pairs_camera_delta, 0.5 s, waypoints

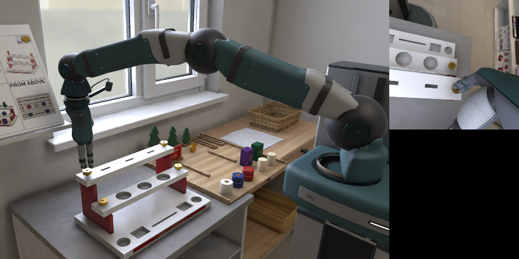R -309 49 983, -17 54 83, 15 84 -52, 96, tips 15 -12 123, 24 104 125, 7 107 125. Base. Camera 1439, 3 -94 -35

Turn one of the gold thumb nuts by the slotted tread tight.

position x=+4 y=+14 z=+6 rotation rx=-0.2 ry=+6.6 rz=+2.5 thumb thumb_x=+0 thumb_y=+0 thumb_z=+1 index index_x=+0 index_y=+2 index_z=-1 middle middle_x=-1 middle_y=+0 middle_z=+0 | base forward=+0 left=+0 turn_left=+0.0
